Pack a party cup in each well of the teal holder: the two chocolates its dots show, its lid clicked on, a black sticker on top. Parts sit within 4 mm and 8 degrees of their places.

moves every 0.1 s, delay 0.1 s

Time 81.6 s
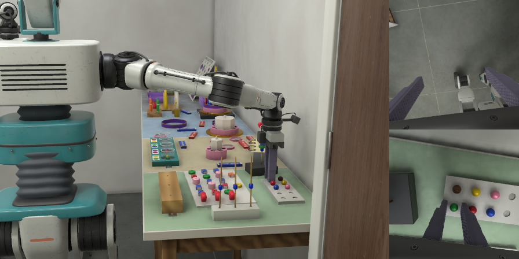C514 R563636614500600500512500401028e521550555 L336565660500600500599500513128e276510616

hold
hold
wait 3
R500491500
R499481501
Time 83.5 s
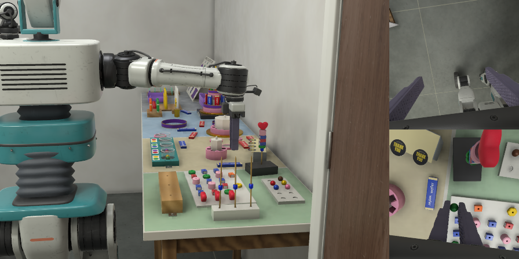C514 R531618649501600499512499401017e527544576 L336565660500600500599500513128e276510616

R465500538
R465500538
R465499539
R465499539
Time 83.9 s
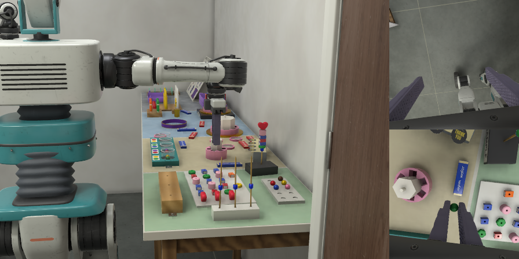C514 R518618663500600499512499401017e527542590 L336565660500600500599500513128e276510616

R465500539501500501500
R465500539
R465499538e485493544 Le500501500
R465499538
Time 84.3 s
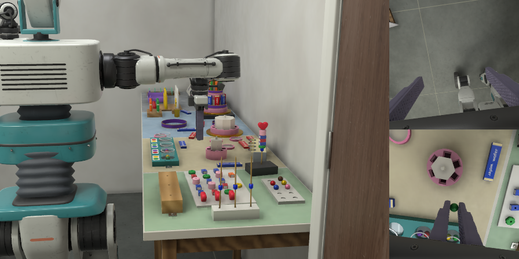C514 R503618680500600500512500401017e524540609 L336565660500600500599500513128e276510616

R466499539
R465501538
R465500539
R465501539
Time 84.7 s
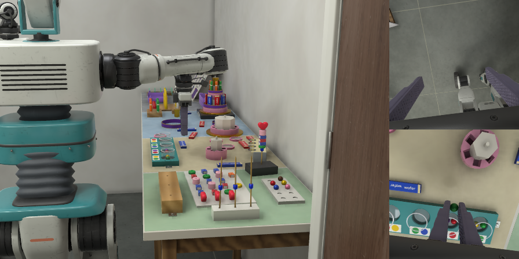C514 R487618697500600500512500401017e514537628 L336565660500600500599500513128e276510616

R466506538
R468512534
R478518524
R489519513
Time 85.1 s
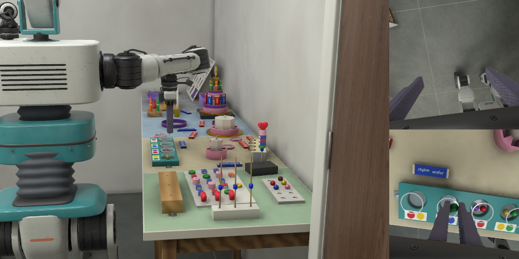C514 R472620713500600499512499401017e500539645 L336565660500600500599500513128e276510616

R497513505
hold
hold
hold
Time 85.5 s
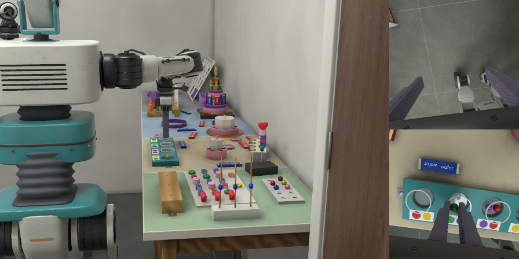C514 R469626717500600500512500401017e495542648 L336565660500600500599500513128e276510616

hold
R500500500
R499501499500500499511
hold
R499500500
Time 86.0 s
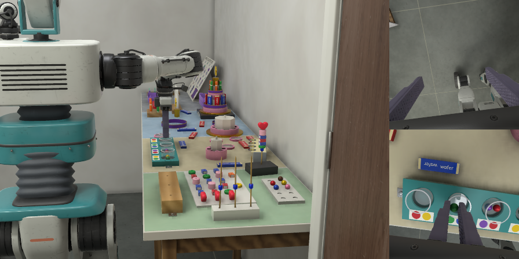C514 R469626717501600500512500401020e495542648 L336565660500600500599500513128e276510616

hold
hold
hold
hold
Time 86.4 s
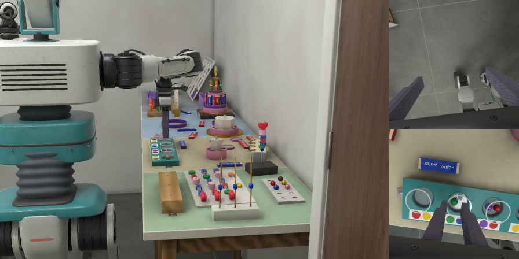C514 R469626717501600500512500401028e495542648 L336565660500600500599500513128e276510616

hold
R500496500
R501492499
R506488492
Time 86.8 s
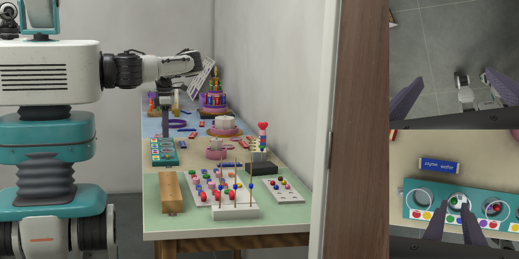C514 R469625717500600500512500401028e495541648 L336565660500600500599500513128e276510616

R513487484
R522489473
R529493464e533493468
R532496459
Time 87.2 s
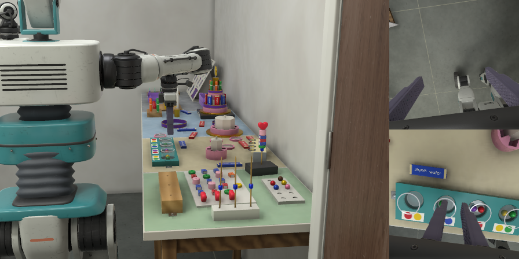C514 R476620708501600501512500401028e503539642 L336565660500600500599500513128e276510616

R532499458499500501500
R533500459
R533500459
R532500459
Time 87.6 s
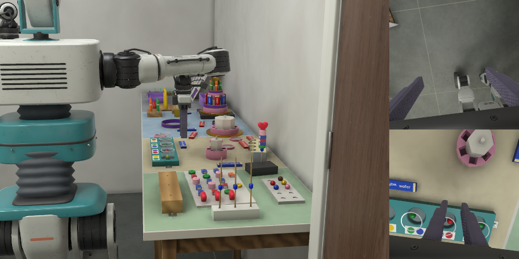C514 R490619690500600500512500401028e517538624 L336565660500600500599500513128e276510616

R532500459
R532500459
R533500458
R533500458e506507453
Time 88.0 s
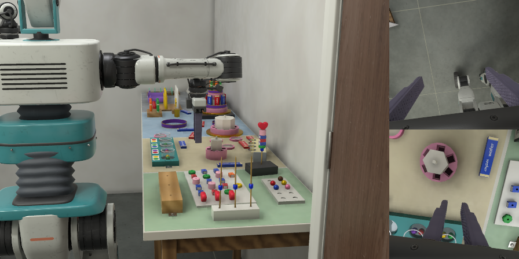C514 R504619672500600500512500401028e526540603 L336565660500600500599500513128e276510616

R532500459e503510454
R532500460e500511456
R532500459e497508455
R532501458
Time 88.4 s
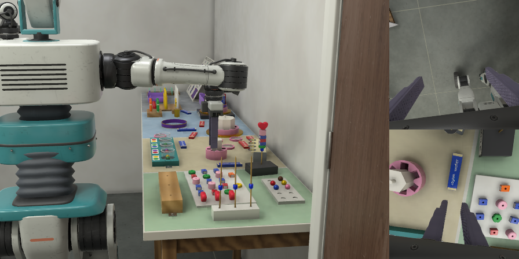C514 R519619654500600500512500401028e527544582 L336564660500600500599500513128e276510616

R532500459
R533500459
R533500459e489504464
R532500459e488504467
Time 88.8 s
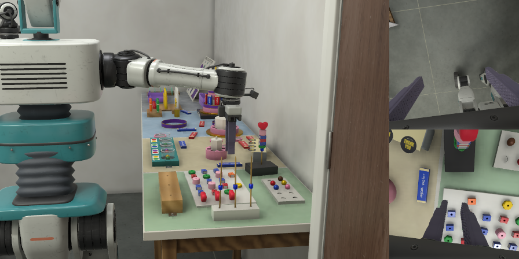C514 R533619636500600500512500401028e524546563 L336565660500600500599500513128e276510616

R532500459e488503472
R533499459e488501475
R533500459e489500479
R532501459e490499482
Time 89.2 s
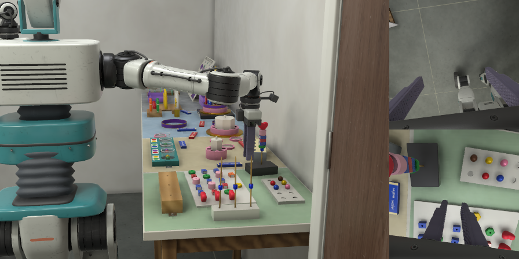C514 R547619618499600500512500401028e519547550 L336565660500600500599500513128e276510616

R532502460e490498483
R531506461e492499487
R529511464e495503493
R520517474e497504496
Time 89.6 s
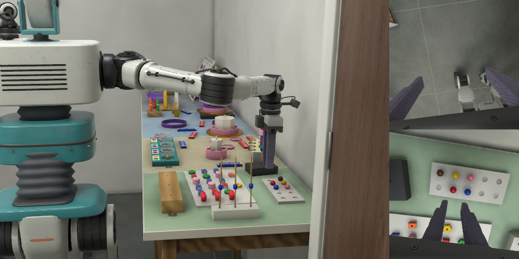C514 R562622598499600500512500401028e514547542 L336565660500600500599500513128e276510616

R511520486e499504499
R504513494e500506501
Re500501500
R500500500
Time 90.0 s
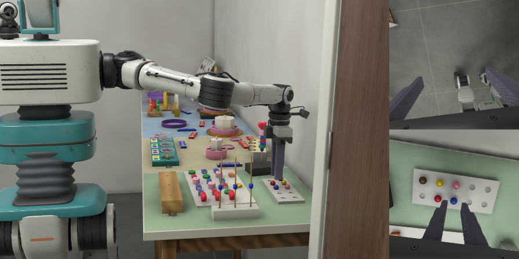C514 R565627595499600500512500401028e514549542 L336564660500600500599500513128e276510616

R500499500
R500501500
R500509501
R501516502
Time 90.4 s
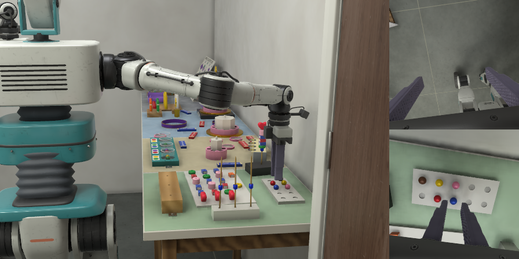C514 R565628595500600500512500401028e514549541 L336565660500600500599500513128e276510616

R501517502
R501515501e500509503
R500511500
R500508500
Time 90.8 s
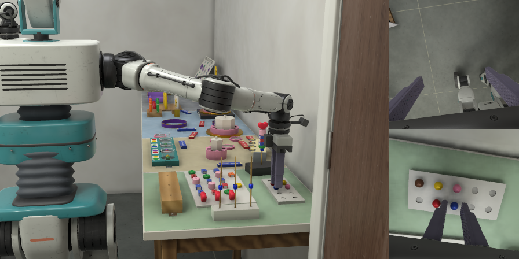C514 R566634595500600500512500401028e514551543 L336564660500600500599500513128e276510616

hold
hold
R500500500500500499486
hold
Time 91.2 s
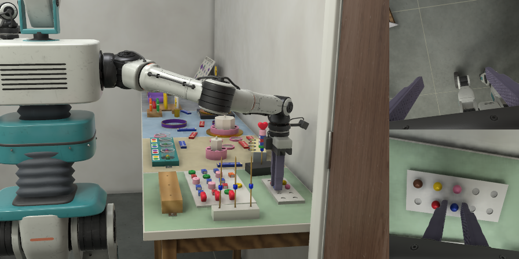C514 R566636595500600500512500401028e514552543 L336565660500600500599500513128e276510616

R500500500500500500500
hold
hold
hold
R500491500
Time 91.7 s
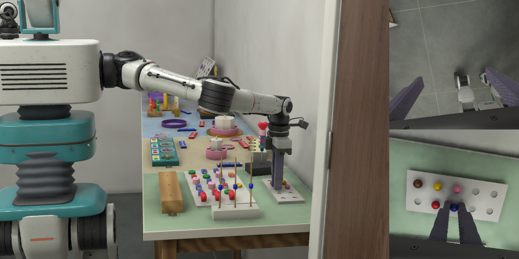C514 R566636595500600500512500401017e514552543 L336565660500600500599500513128e276510616

R499481501
R497472503
R493468508e501491499
R484470519e501493500
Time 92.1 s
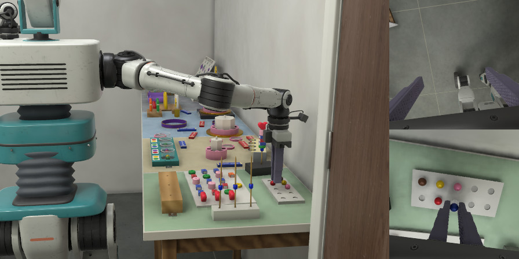C514 R565629596501600500512500401017e514549542 L336565660500600500599500513128e276510616

R475476530e504495505
R469485537e507496510
R467494540e509498514
R467499541e511501519
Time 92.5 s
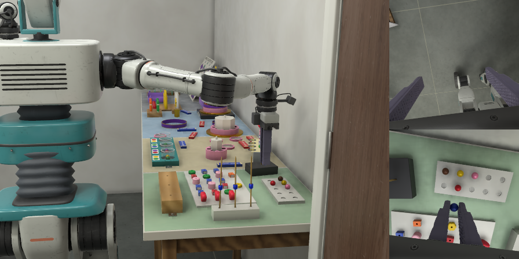C514 R555618607501600500512500401017e515546544 L336565660500600500599500513128e276510616

R467500541e512502523
R467500540
R467500540
R467500540
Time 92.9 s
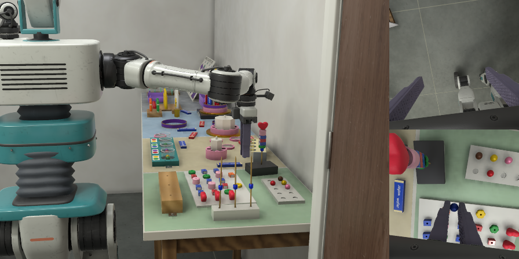C514 R541618625501600499512499401017e520546553 L336565660500600500599500513128e276510616

R467500540e511501533
R467501540
R467500541
R467500541
